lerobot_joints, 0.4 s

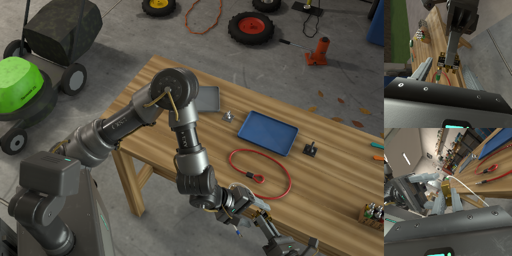R joints 58 20 -47 72 -59 39 -98, 571 13 984, -18 98 0, 70 13 -71, 16. L joints 127 3 -127 124 -48 -35 -64, 553 26 1002, 71 -25 -65, -69 -12 -71, 72. Torso joints 673. Camera 249 -361 2046, 17 58 -80, 96 -29 -1
{"right_j1.pos": 57.6, "right_j2.pos": 19.8, "right_j3.pos": -47.0, "right_j4.pos": 72.0, "right_j5.pos": -59.3, "right_j6.pos": 39.1, "right_j7.pos": -97.6, "right_grip.pos": 15, "left_j1.pos": 127.0, "left_j2.pos": 2.6, "left_j3.pos": -126.9, "left_j4.pos": 123.7, "left_j5.pos": -47.5, "left_j6.pos": -34.7, "left_j7.pos": -63.7, "left_grip.pos": 66, "t1.pos": 672.9}

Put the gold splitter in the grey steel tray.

{"right_j1.pos": 57.6, "right_j2.pos": 19.8, "right_j3.pos": -47.0, "right_j4.pos": 72.0, "right_j5.pos": -59.3, "right_j6.pos": 39.1, "right_j7.pos": -97.7, "right_grip.pos": 0, "left_j1.pos": 124.5, "left_j2.pos": 2.5, "left_j3.pos": -127.5, "left_j4.pos": 120.8, "left_j5.pos": -46.2, "left_j6.pos": -35.4, "left_j7.pos": -66.7, "left_grip.pos": 66, "t1.pos": 673.0}
